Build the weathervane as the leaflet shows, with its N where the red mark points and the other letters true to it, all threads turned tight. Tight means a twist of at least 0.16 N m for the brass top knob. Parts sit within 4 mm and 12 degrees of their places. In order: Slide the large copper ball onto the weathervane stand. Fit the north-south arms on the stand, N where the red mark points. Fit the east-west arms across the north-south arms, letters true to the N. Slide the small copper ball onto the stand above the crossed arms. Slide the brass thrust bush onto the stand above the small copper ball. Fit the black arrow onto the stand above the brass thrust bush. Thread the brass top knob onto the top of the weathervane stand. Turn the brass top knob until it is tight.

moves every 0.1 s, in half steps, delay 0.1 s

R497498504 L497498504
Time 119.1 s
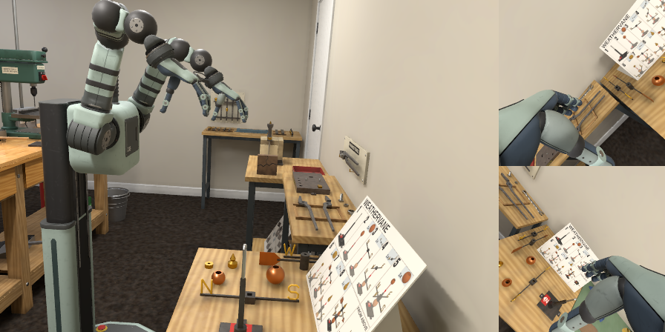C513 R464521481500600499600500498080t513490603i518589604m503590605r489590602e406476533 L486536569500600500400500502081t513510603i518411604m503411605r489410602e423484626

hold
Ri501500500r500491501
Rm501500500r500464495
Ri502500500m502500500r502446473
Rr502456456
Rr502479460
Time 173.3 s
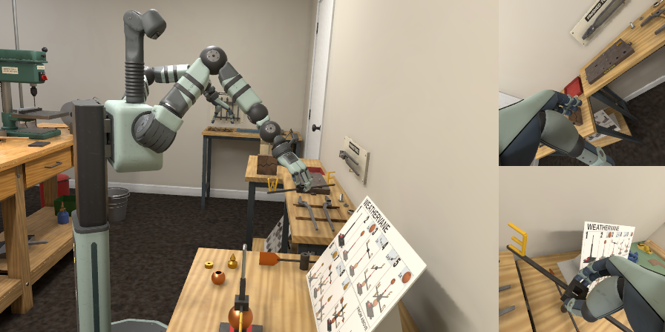C513 R548582552533593518547500412024t513521604i520558605m505558605r491536547e469490580 L471558731500600500405500470081t513510603i518411604m503411605r489410602e380508713

R496452497e501458502 L497452499e506456499
R496448497e497456499 L496448497e507454496
R497452499e500460500 L498452496e505456497
R499458498e504462503 L497458499e506460499
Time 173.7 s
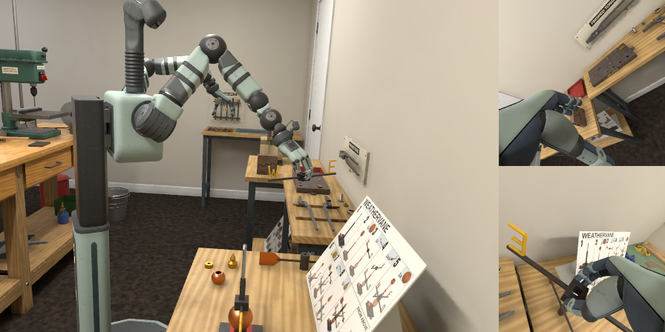C513 R548571552533593518547500412024t513521604i520558605m505558605r491536547e469481580 L471547731500600500405500470081t513510603i518411604m503411605r489410602e380499713

R499464498e506464504 L497466499e505462502
R499476498e511474504 L499478498e504470504
Re510490502 Le505488502
hold
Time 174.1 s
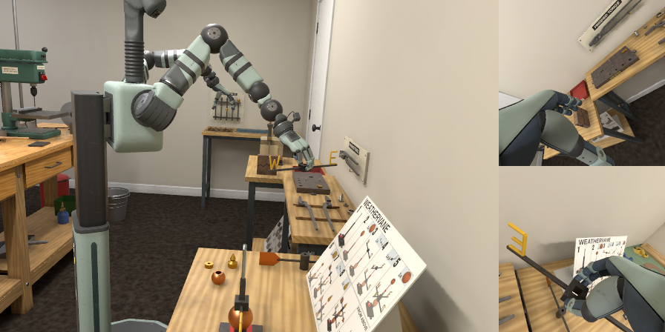C513 R548565552533593518547500412024t513521604i520558605m505558605r491536547e470473581 L471541732500600500405500470081t513510603i518411604m503411605r489410602e380491713

L496498497
hold
hold
B500499497
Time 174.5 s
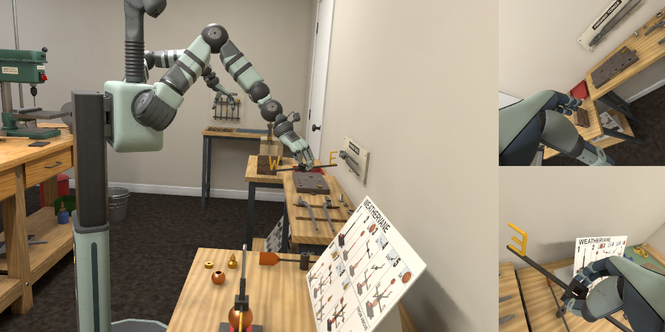C513 R548566552533593518547500412024t513521604i520558605m505558605r491536547e470473581 L471541731500600500405500470081t513510603i518411604m503411605r489410602e379491713

B498494488
B496487474
B494480460
L504492485503500501500 B492474448
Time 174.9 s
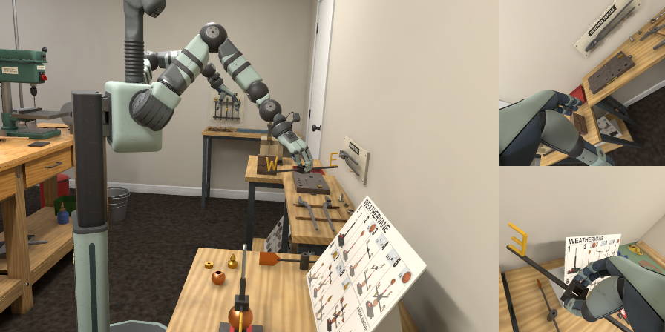C513 R546565541534593515542499409024t513521604i520558605m505558605r491536547e470473575 L478542725500600499403500475081t513510603i518411604m503411605r489410602e384491711

B491469439
L496496493 B490466432
B489466429
B488466429
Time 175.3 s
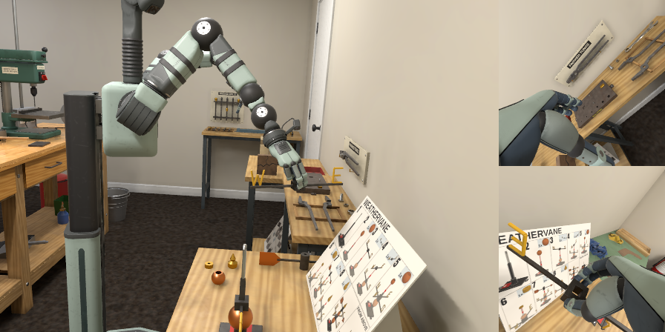C513 R535566495536593509524500403024t513521604i520558605m505558605r491536547e467473547 L505541688500600500400500494081t513510603i518411604m503411605r489410602e408490696

B489467433
B490470439
B492475448
B494480459
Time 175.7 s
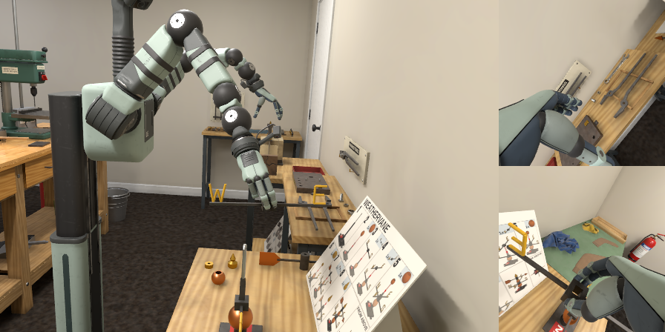C513 R513566454537593502504500400024t513521604i520558605m505558605r491536547e457473517 L522541649500600500401500514081t513510603i518411604m503411605r489410602e430491675

B496486472
B498493487
hold
hold
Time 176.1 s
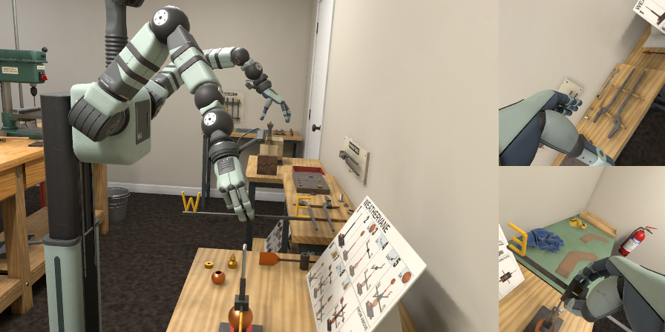C513 R504566439537593499497501400024t513521604i520558605m505558605r491536547e451473504 L527541633500600501402500521081t513510603i518411604m503411605r489410602e438491664

Rt504526490i498486496m500488496
hold
hold
hold
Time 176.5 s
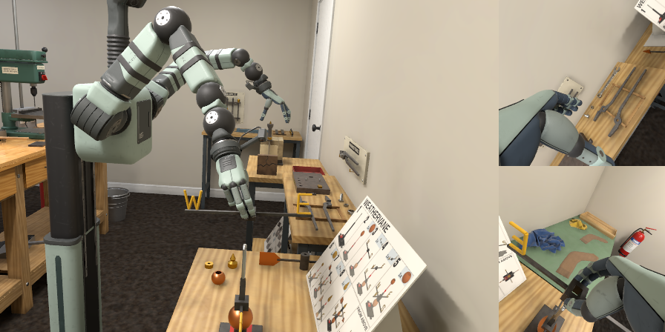C513 R505566441537593499497500400024t513521604i520558605m505558605r491536547e451473505 L527542635500600500402500521081t513510603i518411604m503411605r489410602e438491664

hold
hold
hold
R496510500
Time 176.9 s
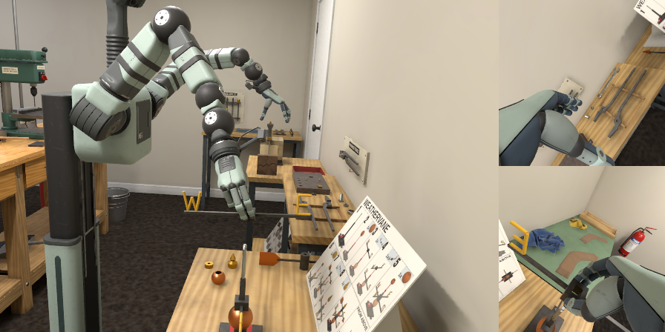C513 R504566441537593499497500400024t513521604i520558605m505558605r491536547e451473504 L527541635500600500402500521081t513510603i518411604m503411605r489410602e438491664

R495522498
R495526498
R495526498
R494526501500502500500
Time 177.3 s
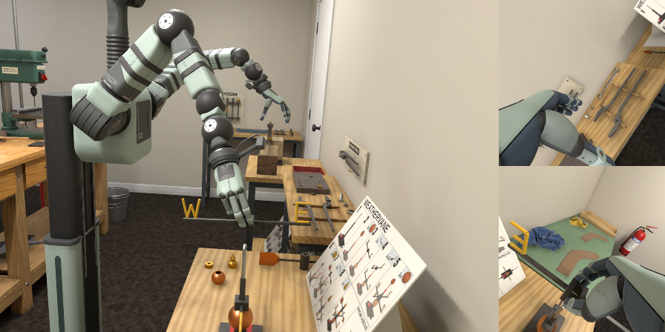C513 R504570441537593499497500400024t513521604i520558605m505558605r491536547e453475503 L527541635500600500402500521081t513510603i518411604m503411605r489410602e438491664

R494524501
R496520500
R496516500
R496508497
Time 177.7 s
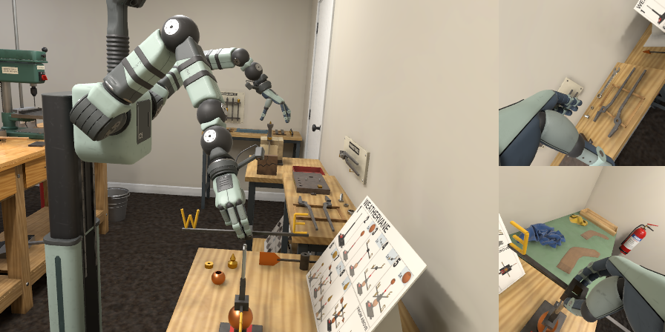C513 R503576441537593499496500400024t513521604i520558605m505558605r491536547e456478502 L527541635500600500402500521081t513510603i518411604m503411605r489410602e438491664

hold
R497498499
hold
Rt502525491
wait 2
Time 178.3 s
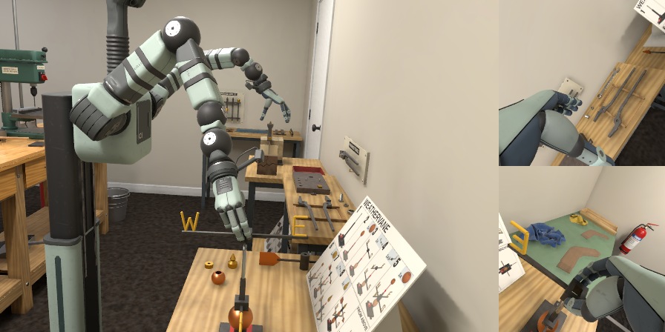C513 R503577441537593499496500400024t513521604i520558605m505558605r491536547e457479502 L527541635500600500402500521081t513510603i518411604m503411605r489410602e438491664

R495498498
hold
hold
hold
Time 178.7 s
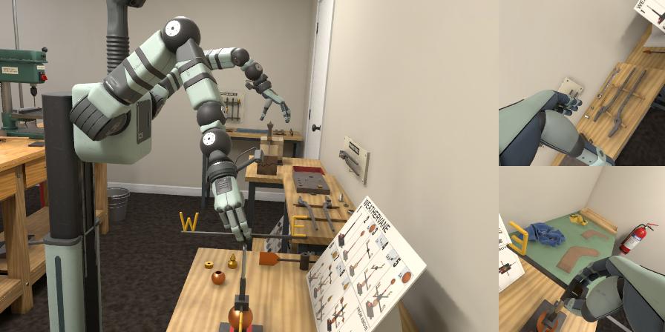C513 R503577441537593499496500400024t513521604i520558605m505558605r491536547e457479502 L527541635500600500402500521081t513510603i518411604m503411605r489410602e438491664

R502508499497500504500
R505520497496502506500
R504528498497502504500
R500532500
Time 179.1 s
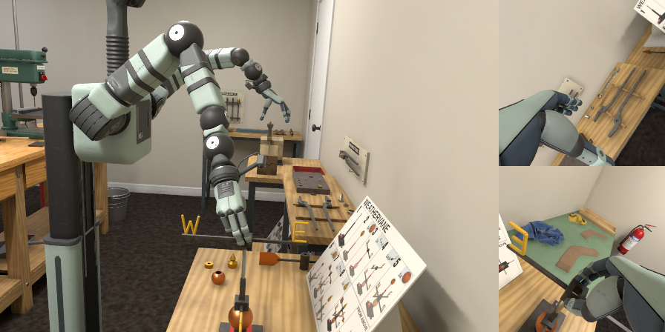C513 R504580440535594497496498400024t513521604i520558605m505558605r491536547e459481502 L526541635500600500402500521081t513510603i518411604m503411605r489410602e438491664

R497546499
R495556498
R495556498
R497548499
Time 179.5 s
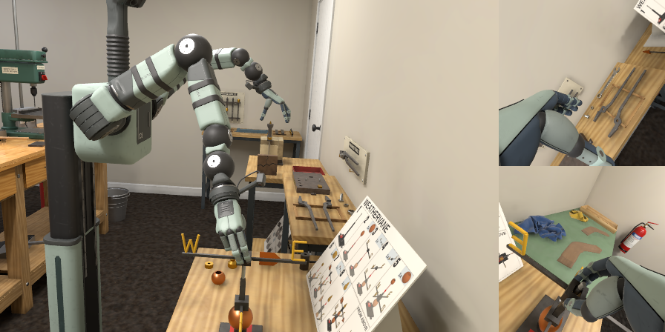C513 R504591440535594497496498400024t513521604i520558605m505558605r491536547e465489501 L527541635500600500402500521081t513510603i518411604m503411605r489410602e438491664

R497536499
R497524499
R496520500
R496524502
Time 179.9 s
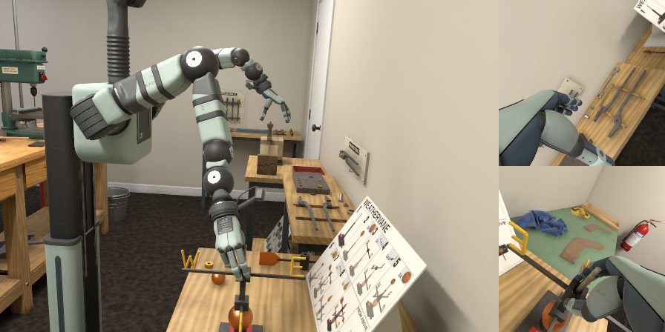C513 R504599440535594497496498400024t513521604i520558605m505558605r491536547e469496499 L527541635500600500402500521081t513510603i518411604m503411605r489410602e438491664

R497534499
R497542499
R497540499
R497528499
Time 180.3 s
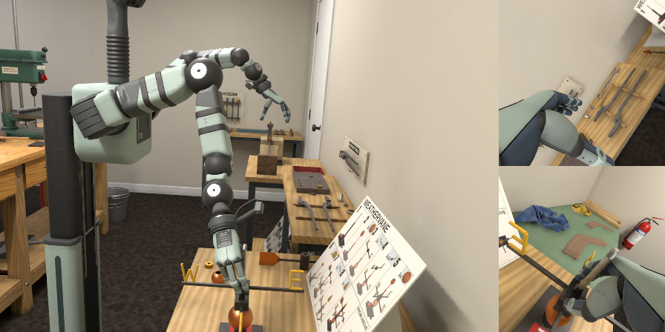C513 R504608440535594497496498400024t513521604i520558605m505558605r491536547e472502498 L527541635500600500402500521081t513510603i518411604m503411605r489410602e438491664

R497512499
hold
hold
R497498499
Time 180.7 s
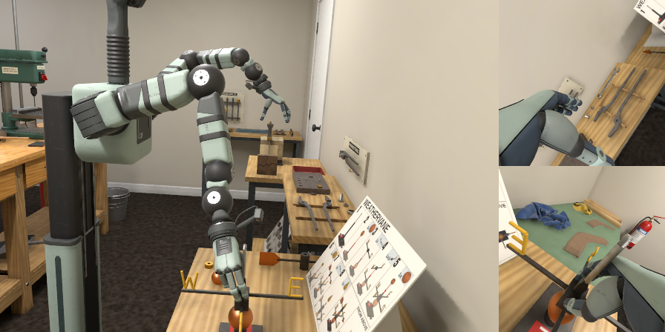C513 R504611440535594497496498400024t513521604i520558605m505558605r491536547e473506497 L527541635500600500402500521081t513510603i518411604m503411605r489410602e438491664

Rt502520494i499489497m500490497
Rt501507498i500496499m500497499
Rt500499500i500501500m500501500
hold
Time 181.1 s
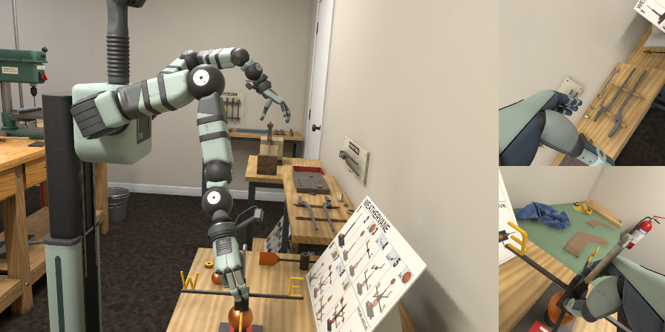C513 R504611440535594497496498400026t513520604i520559605m506559605r491536547e473506497 L527541635500600500402500521081t513510603i518411604m503411605r489410602e438491664

Ri500501500m500501500
Rt500500499i500501500m500501500
Rt500498500i500503500m500503500
Rt500494500i500505500m500504500r500499503
Rt500495500r500498505
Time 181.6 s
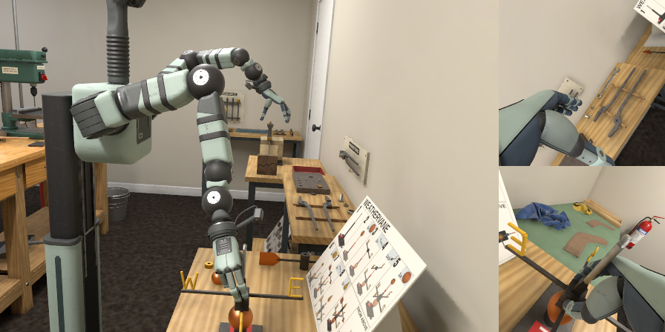C513 R504611440535594497496498400031t512518604i520562605m505562605r491536547e473506497 L527541635500600500402500521081t513510603i518411604m503411605r489410602e438491664

Rt500498500i500502500m500501500r500498507
R497496499t500498500i500501500m500501499
R491480500t500498501i500502501m500503500r500500504
R481458503i500501500m500502500e487466515
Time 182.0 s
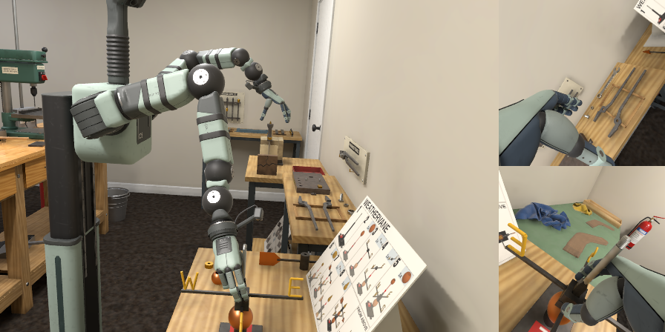C513 R504610440535594497496498400038t512514604i520565605m505564605r492533554e473506497 L527541635500600500402500521081t513510603i518411604m503411605r489410602e438491664

R471436505500498500500t500496500i500504500m500505500
R467420510500494500500t500493500i500507500m500507500
R465422520500484500500t500491500i500509500m500509500
R465434529500474500500
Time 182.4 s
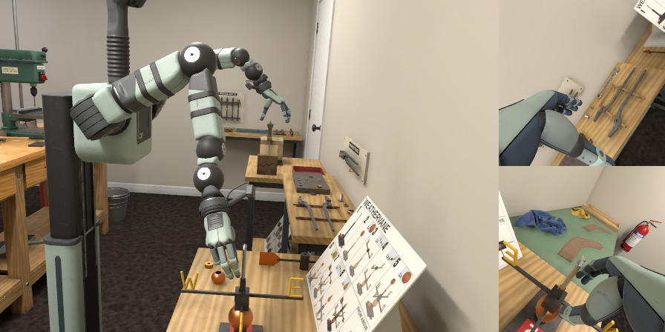C513 R498595442535594498499498400050t512508605i520571606m506571605r492534555e468493500 L527541635500600500402500521081t513510603i518411604m503411605r489410602e438491664

R473464536502468499500
R483494538502466499500
R492512538502464499500
R495518538502462499500
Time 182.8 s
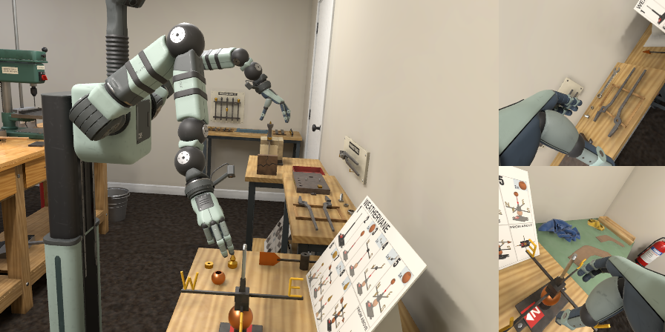C513 R493590452534594508527498404060t512503605i520575605m506575605r492534555e460483500 L526541635500600500402500521081t513510603i518411604m503411605r489410602e438491664

R492518538502464499500
R492518538502464499500
R492518538502464499500
R493518539502464499500
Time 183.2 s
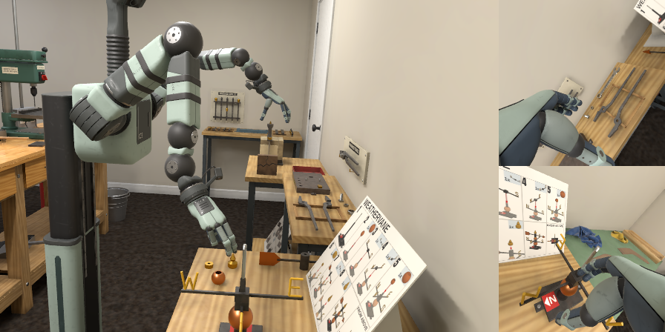C513 R492593460532593517550499413060t512503605i520575605m506575605r492534555e460483494 L527541635500600500402500521081t513510603i518411604m503411605r489410602e438491664

R493518539502462499500
R493518539502462499500e495516445
R495518538502462499500
R495518538500462500500
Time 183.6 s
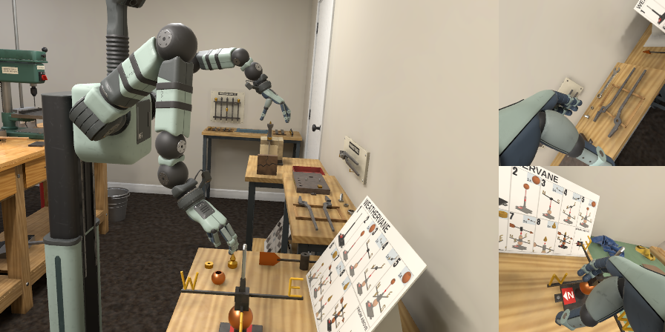C513 R490598469526593526572499430060t512503605i520575605m506575605r492534555e458485482 L527541635500600500402500521081t513510603i518411604m503411605r489410602e438491664

R495518538500462500500
R493518539502464499500
R493518539502464499500
R493518539502462499500
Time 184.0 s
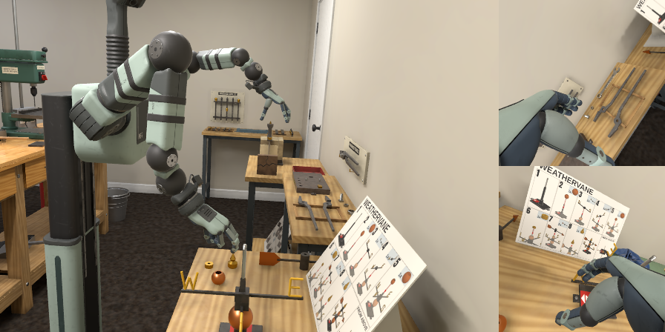C513 R489603479517593533590499456060t512503605i520575605m506575605r492534555e457492469 L526541635500600500402500521081t513510603i518411604m503411605r489410602e438491664

R494518541500462500500
R494520541500464500500
R493528544502464499500
R494538546502466499500
